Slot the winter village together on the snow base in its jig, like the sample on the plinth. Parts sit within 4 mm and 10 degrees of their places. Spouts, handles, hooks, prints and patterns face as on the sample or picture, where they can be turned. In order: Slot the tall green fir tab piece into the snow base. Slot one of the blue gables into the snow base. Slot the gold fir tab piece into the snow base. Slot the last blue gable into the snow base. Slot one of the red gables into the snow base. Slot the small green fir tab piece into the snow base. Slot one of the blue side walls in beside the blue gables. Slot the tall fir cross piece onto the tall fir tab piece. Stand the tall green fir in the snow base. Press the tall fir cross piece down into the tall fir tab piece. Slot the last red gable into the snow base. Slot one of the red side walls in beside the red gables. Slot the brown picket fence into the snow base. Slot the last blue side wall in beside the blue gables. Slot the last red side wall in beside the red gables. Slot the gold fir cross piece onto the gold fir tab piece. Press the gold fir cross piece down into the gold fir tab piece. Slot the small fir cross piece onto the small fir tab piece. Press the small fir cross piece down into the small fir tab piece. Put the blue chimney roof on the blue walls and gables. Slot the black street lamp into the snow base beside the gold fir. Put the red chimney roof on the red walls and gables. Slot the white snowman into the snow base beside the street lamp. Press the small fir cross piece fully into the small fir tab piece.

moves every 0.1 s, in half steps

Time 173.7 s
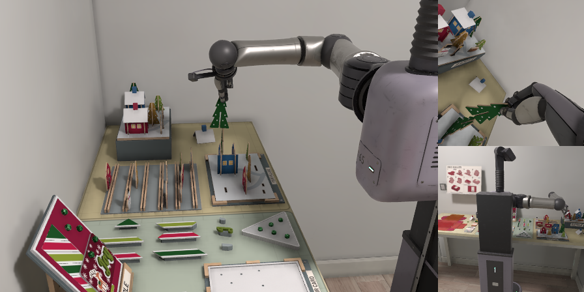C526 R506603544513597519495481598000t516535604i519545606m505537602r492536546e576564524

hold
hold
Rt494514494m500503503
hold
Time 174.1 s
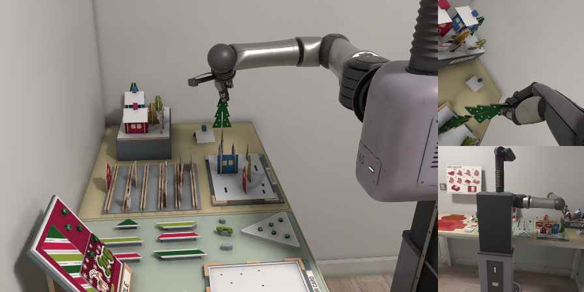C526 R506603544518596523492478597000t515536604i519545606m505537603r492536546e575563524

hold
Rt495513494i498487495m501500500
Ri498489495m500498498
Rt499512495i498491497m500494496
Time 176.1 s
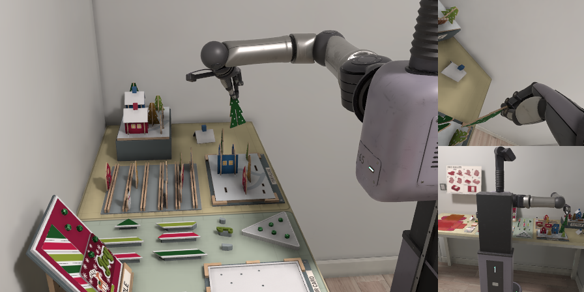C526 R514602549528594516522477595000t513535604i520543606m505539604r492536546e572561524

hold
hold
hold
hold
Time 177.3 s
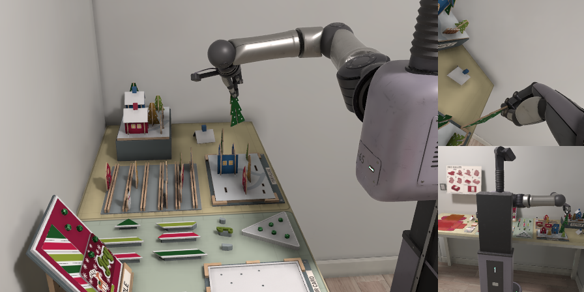C526 R513601549524595521505477597000t513535604i520543606m505539604r492536546e576557524

R496496492499448504500
R496496492499448504500e554470490
R496496492499448504500
R496496492499448504500
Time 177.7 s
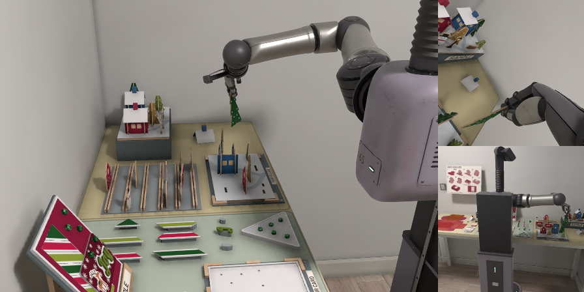C526 R512601548515595527478477595000t513535604i520543606m505539604r492536546e585553522

R495496494499448504500
R495496494499448504500
R496498495499448504500
R496496495499448504500
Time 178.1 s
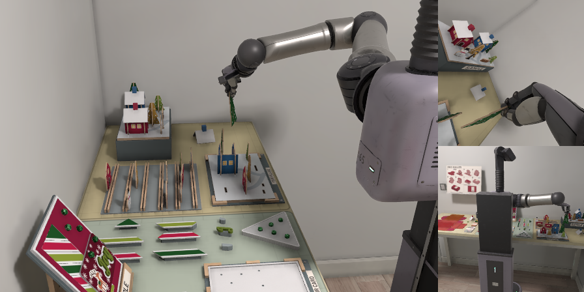C526 R511600548505596529453477585000t513535604i520543606m505539604r492536546e594549520

R496498495499448504500t498513495i498492497
R496496495498448503500
R496498495498448503500
R494496495498448503500t502514495e543486479
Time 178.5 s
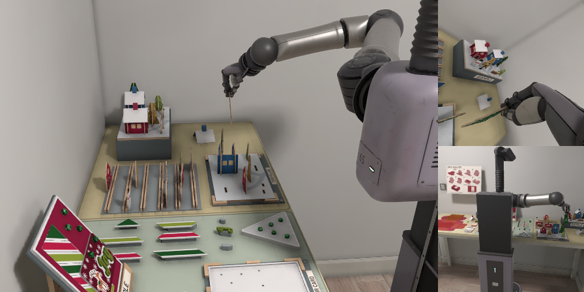C526 R511600547496596528432477569000t513535604i520543606m505539604r492536546e602548517

R495498496498448503500e535480479
R495496496498448503500i497491496m499495497
R495498496496448502500
R494498495496448502500
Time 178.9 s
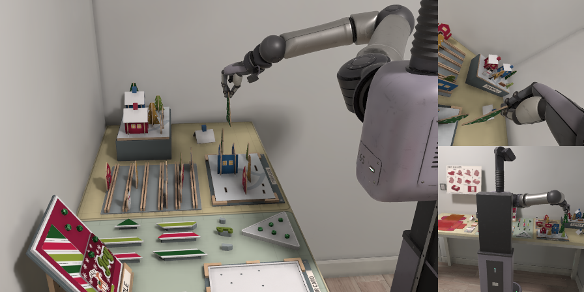C526 R510600547487596524415477548000t513536604i520543606m505539604r492536546e607544514

R494498495496448502500
R494496495496448502500
R493494500498450503500
R493492502499450504500
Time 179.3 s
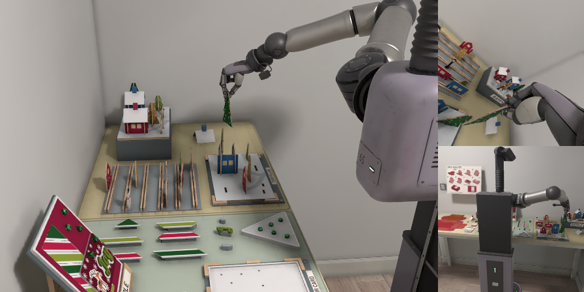C526 R509600546481597517405478524000t513536604i520544606m505539604r492536546e606538512

R492494501498448503500
R492496497496446502500
R490498493496444502500
R490498490496444502500t501513495
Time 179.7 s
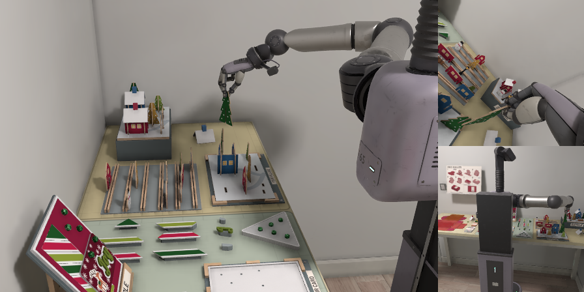C526 R508600546476597509403476498000t513536604i520543606m505539604r492536546e608552515

R489496492496446502500
R492496494497446500500
R491498496497446500500t500514494
R491498496497446500500
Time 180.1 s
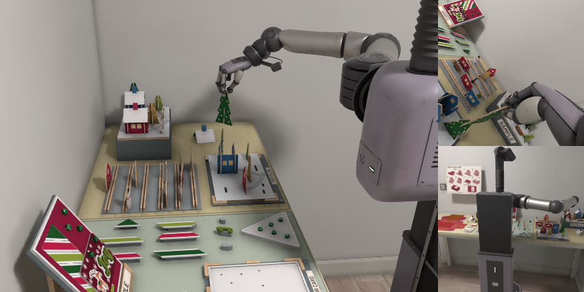C526 R507600545475597500408476470000t513536604i520543606m505539604r492536546e604561518

R491498496497448498500
R492500497497448498500
R492500497497448498500
R492502497498448499500i498491497
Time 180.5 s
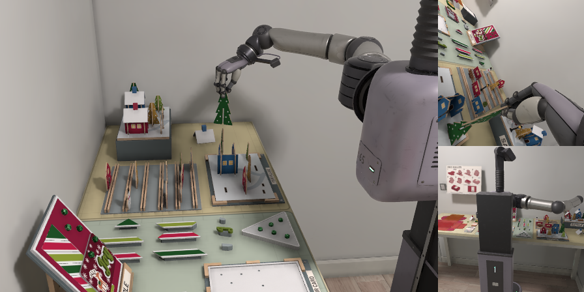C526 R506600545477597491419476446000t513536604i520544606m505539604r492536546e595564521

R491504496497450498500
R492508494498456499500
R494512495498464499500
hold
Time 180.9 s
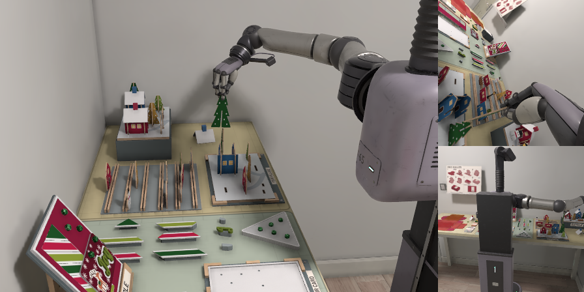C526 R505601545480597485434475429000t513536604i521543606m505539604r492536546e585565523

R500506497498488499500
Rt501515494m499495498
Ri496491496
hold
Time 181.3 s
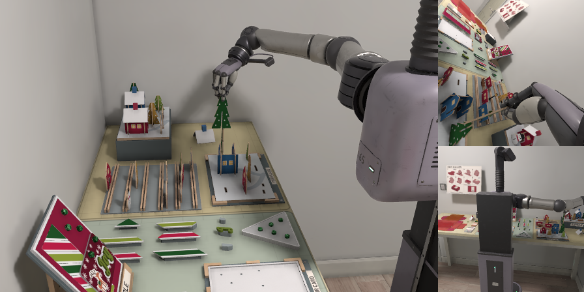C526 R505602544481597483436475427000t512536604i520543606m504537604r492536546e582565524

hold
Rt502515493i497489495m501495497
Rt502516493i497488495
hold
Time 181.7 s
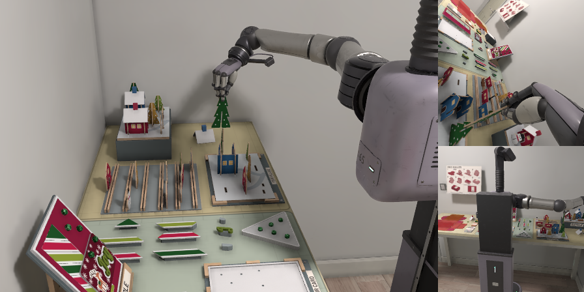C526 R505602544481597483436475427000t513537604i521544606m506537604r492536546e582565524

hold
R501500498506508495500
R501500498510514490500
R501502498
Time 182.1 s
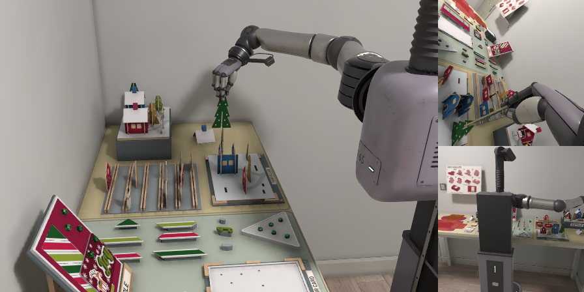C526 R505602545483598487433479429000t513537604i521543606m506537604r492536546e583565523

R502502497505508494500
R501502498
hold
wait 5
R500500497498504499500
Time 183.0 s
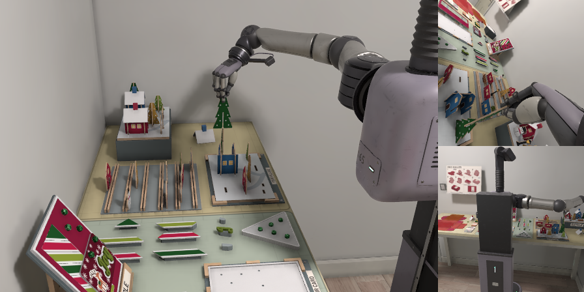C526 R505603545485598489430481431000t513537604i521543606m506537604r492536546e584564523

R498502499498506499500
R498504499498506499500
R498506499
R500508497
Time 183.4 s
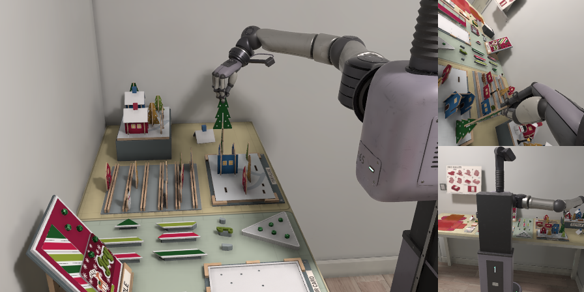C526 R505603545485598488429481433000t513537604i521543606m506537604r492536546e585564523

R500512497
R500516497
R500520497
R498524499
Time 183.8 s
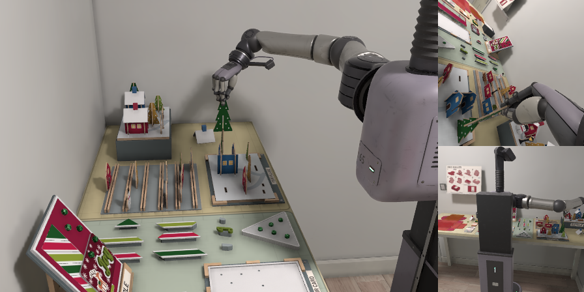C526 R505606545485598488428481433000t513537604i521543606m506537604r492536546e585565523

R498524499
R500518497
R500510497
hold
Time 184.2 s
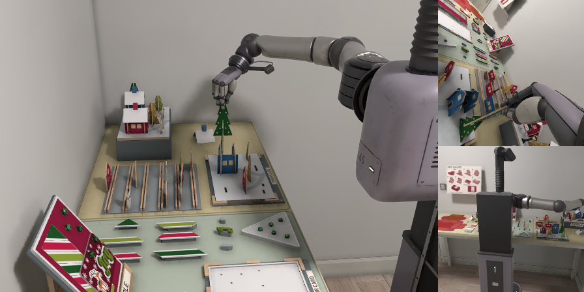C526 R505609545485598488428481433000t513537604i521543606m506537604r492536546e584565523

hold
hold
Rt499516493i496487495m499496498
hold
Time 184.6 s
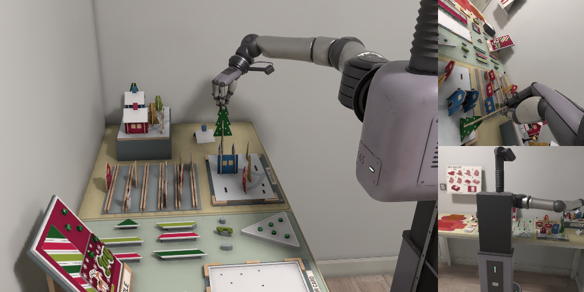C526 R505609545485598488428481433000t513537604i523542605m506537604r492536546e584565523

hold
Rt500503500i496499500m499503501r500499502
R500500497r500499504
R500508497498502499500t502521491i494490496m499493496r500499505
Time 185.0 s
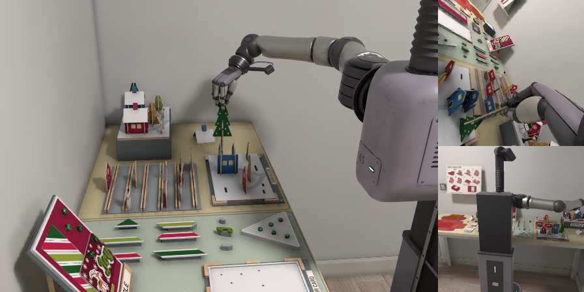C526 R505609545485598488428481433000t513536605i521544606m505539604r492535549e584565523

R500516497i495485493m499491495r500500501
R498524499500504500500r500501498
R498528496i496484493
R498528496i498485494r500501498
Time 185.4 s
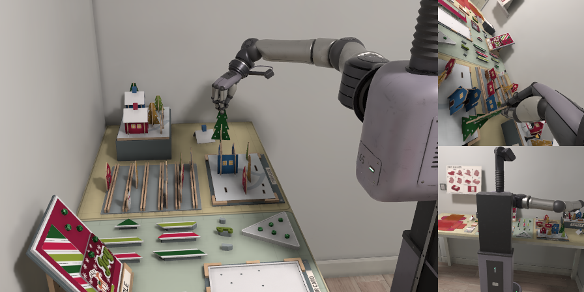C526 R505612545485598488427481434000t513537604i521543606m505537604r492536548e584565523

R500528497501502498500t502520491i496485494
R500520497
hold
Rt500499500i497501500m501505502r500499502
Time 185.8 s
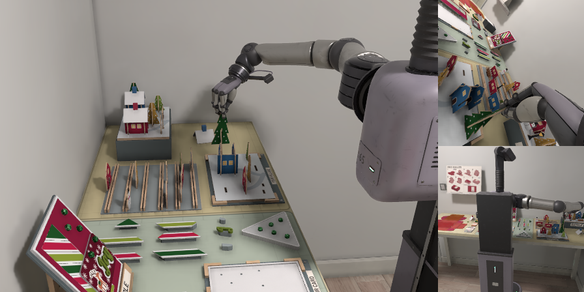C526 R505616545486598489427482435000t512537605i523541605m505537603r492536548e584566523

Rr500498504
Rr500498505
Rt503524489i495487494m499490495r500500501
hold
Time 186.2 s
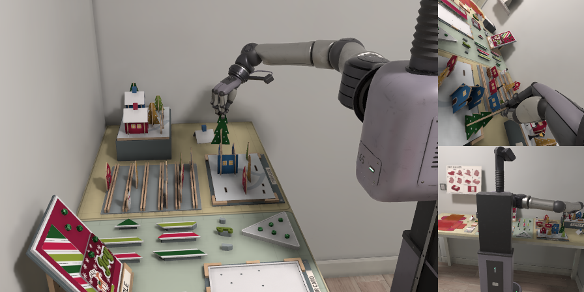C526 R505616545486598489427482434000t512536605i521541605m505536604r492535551e584566523

hold
Rm499493496r500500498
Rt501501500i499501501m501506502r500500499
Rr500499502
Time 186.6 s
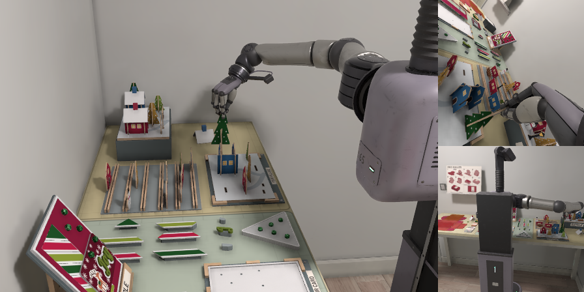C526 R505616545486598489427482434000t513535605i521542606m505537604r492535550e584566523

Rt503523489i495488494m499493495r500500501
Rt502523489r500501499
R496500499501502496500t503522490i496485494r500500498
R492500497500502493500i497486494m499493496r500500498
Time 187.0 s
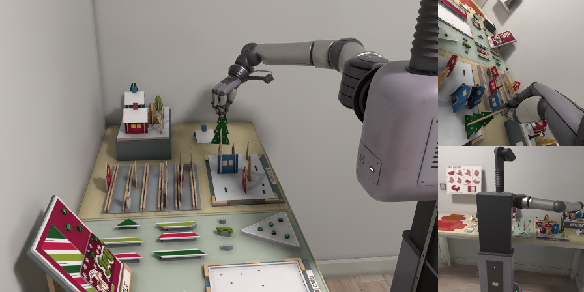C526 R505616545486598489426483435000t512536605i518542606m505536603r492535549e584566523

R492502497499500492500r500501498
R495504496499500494500t503522490r500501498
R497506498
R500508497t500501500i498501500m500506502r500499502
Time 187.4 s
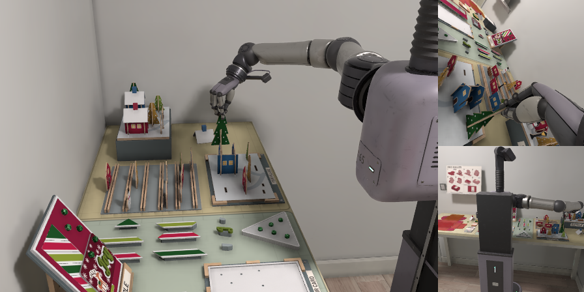C526 R504616545489599489426485435000t513536605i522540605m505536604r492536547e583565523

R500510497r500499505
R500512497
R500512497501500498500t502523489i494485494m499490495r500500501
R500512497r500500498
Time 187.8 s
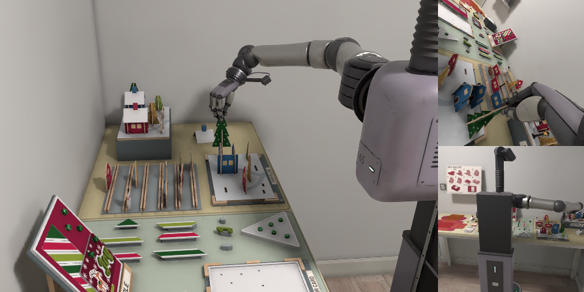C526 R504618545490599489426485435000t513538604i521544606m505537604r492535551e582566523

R500512497t502520490
R500512497t503521490r500500498
R498512499r500500498
R498512499500500497500t503522490i496487495
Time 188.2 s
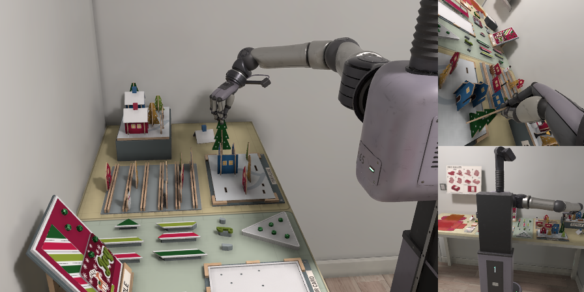C526 R504620545490599489426486435000t512537605i520542606m505536604r492535549e582566524

R497512498
R498512496i497486494r500501499
Ri500484493m499495497
R498510499
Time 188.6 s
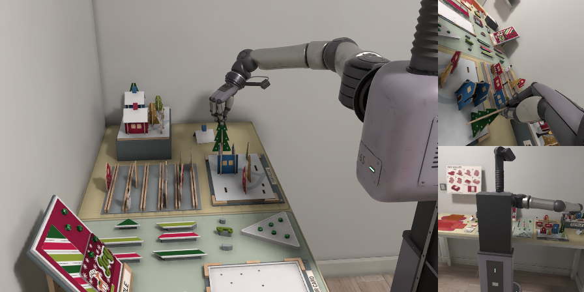C526 R504622545491599489425486435000t513536605i521542606m505536604r492536548e581566524

Ri496489496m499494496
hold
hold
Rt501517493i497490497m499495497
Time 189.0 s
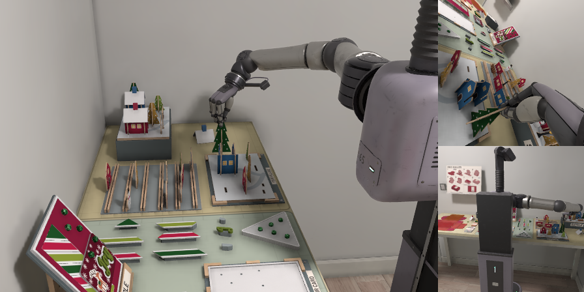C526 R504622545491599489425486435000t512536605i520543606m505536604r492536547e580566524

Rt501506498i500497499m500498499
Rt500499500i500501500m500501500
Rt500498500i500502500m500502500
Rt499496500i500502500m500504500
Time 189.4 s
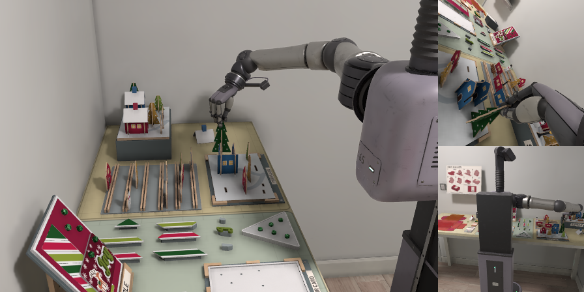C526 R504622545491599489425486435000t514535605i521546606m505536603r492536547e580566524

Rt499495500i500503500m500505500
Rt499488500i499511500m501515502r500499503
Ri499513499m501516502r500498505
Rt499493500i498509498m500513502r500498505
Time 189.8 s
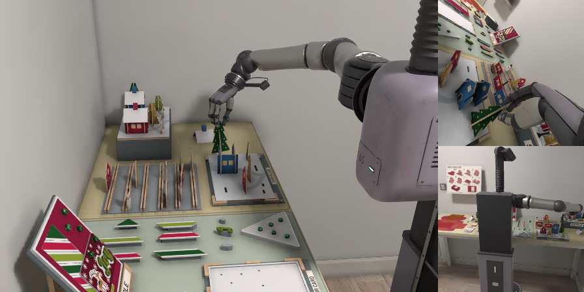C526 R504622545491599489425486435016t513525605i520557606m506551604r492534551e580566524

Ri499503498m500509501r500499505
Ri499499499
Rm500505501
Ri500496500
R498498499i500495500
